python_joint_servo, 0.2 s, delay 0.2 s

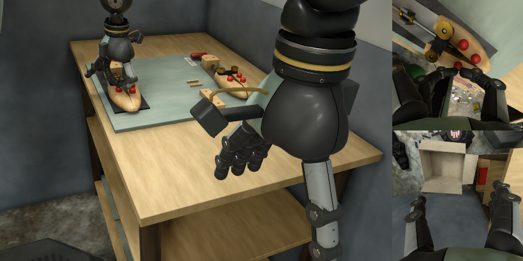R joints 6 120 -20 107 -68 25 15, 375 -569 219, 0 0 -100, 0 100 0, 126, tips 0 -75 145, 23 74 147, 0 74 147, -23 74 147. L joints 102 18 -117 127 -67 -3 -45, 361 91 61, -2 5 -100, 49 -87 -6, 2, tips 0 13 129, 23 -103 129, 0 -7 131, -23 -98 133. Torso joints 745. Base. Camera 181 -767 467, 38 76 -53, 91 -41 6
right.servo_j([0.100, 2.088, -0.355, 1.862, -1.178, 0.430, 0.259])
right.gripper.move(0.126)
right.move_thumb(0.000, -0.075, 0.145)
right.move_index(0.023, 0.074, 0.147)
right.move_middle(0.000, 0.074, 0.147)
right.move_ring(-0.023, 0.074, 0.147)
left.servo_j([1.784, 0.312, -2.044, 2.218, -1.178, -0.045, -0.786])
left.gripper.move(0.002)
left.move_thumb(0.000, 0.013, 0.129)
left.move_index(0.023, -0.103, 0.129)
left.move_middle(0.000, -0.007, 0.131)
left.move_ring(-0.023, -0.098, 0.133)
torso.move(0.745)
base.move(0.000, 0.000, 0.000)

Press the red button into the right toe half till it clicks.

right.servo_j([0.091, 2.088, -0.346, 1.859, -1.179, 0.431, 0.261])
left.servo_j([1.752, 0.311, -2.065, 2.197, -1.163, -0.082, -0.809])
left.gripper.move(0.000)
left.move_thumb(0.000, 0.008, 0.129)
left.move_index(0.023, -0.102, 0.129)
left.move_middle(0.000, -0.004, 0.131)
left.move_ring(-0.023, -0.103, 0.129)
